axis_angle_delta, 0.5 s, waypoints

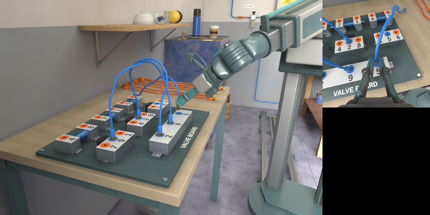R 518 -362 96, 5 -72 -69, -100 -8 0, 12. Base. Camera 1192 42 355, -76 -55 -34, -59 81 0

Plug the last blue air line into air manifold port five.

position: -0.2 0.1 -1.5; gripper: 0.0
